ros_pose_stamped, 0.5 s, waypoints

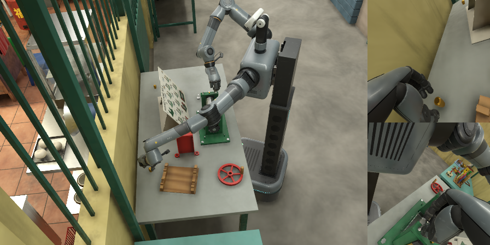R 271 125 235, 1 0 -100, -61 79 -1, 8, tips 16 34 123, 24 58 125, 6 58 124, -14 43 56. L 477 685 59, 1 1 -100, -93 36 -1, 34, tips 17 -21 123, 26 -72 125, 6 -72 125, -13 -40 66. Base. Camera -244 1540 1547, 33 -60 -73, -92 -39 -9
right_pose: {position: {x: 0.2705, y: 0.1250, z: 0.2350}, orientation: {x: -0.321, y: 0.947, z: -0.003, w: 0.002}}
right_gripper: {position: 0.0078}
right_thumb: {thumb_x: 0.0165, thumb_y: 0.0338, thumb_z: 0.1234}
right_index: {index_x: 0.0245, index_y: 0.0580, index_z: 0.1254}
right_middle: {middle_x: 0.0056, middle_y: 0.0582, middle_z: 0.1242}
right_ring: {ring_x: -0.0135, ring_y: 0.0427, ring_z: 0.0564}
left_pose: {position: {x: 0.4769, y: 0.6853, z: 0.0590}, orientation: {x: -0.567, y: 0.824, z: 0.000, w: 0.005}}
left_gripper: {position: 0.0340}
left_thumb: {thumb_x: 0.0168, thumb_y: -0.0214, thumb_z: 0.1233}
left_index: {index_x: 0.0258, index_y: -0.0719, index_z: 0.1246}
left_middle: {middle_x: 0.0056, middle_y: -0.0720, middle_z: 0.1248}
left_ring: {ring_x: -0.0131, ring_y: -0.0402, ring_z: 0.0664}
base: {forward: 0.0000, left: 0.0000, turn_left: 0.000}

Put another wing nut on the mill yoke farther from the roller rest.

right_pose: {position: {x: 0.2708, y: 0.1251, z: 0.2318}, orientation: {x: -0.321, y: 0.947, z: 0.000, w: 0.004}}
right_gripper: {position: 0.0000}
right_thumb: {thumb_x: 0.0197, thumb_y: 0.0530, thumb_z: 0.1165}
right_index: {index_x: 0.0234, index_y: 0.0467, index_z: 0.1211}
right_middle: {middle_x: 0.0056, middle_y: 0.0519, middle_z: 0.1216}
right_ring: {ring_x: -0.0133, ring_y: 0.0417, ring_z: 0.0573}
left_pose: {position: {x: 0.4770, y: 0.6846, z: 0.0594}, orientation: {x: -0.563, y: 0.827, z: 0.000, w: 0.002}}
left_gripper: {position: 0.0342}
left_thumb: {thumb_x: 0.0169, thumb_y: -0.0213, thumb_z: 0.1233}
left_index: {index_x: 0.0257, index_y: -0.0719, index_z: 0.1246}
left_middle: {middle_x: 0.0056, middle_y: -0.0728, middle_z: 0.1243}
left_ring: {ring_x: -0.0132, ring_y: -0.0397, ring_z: 0.0665}
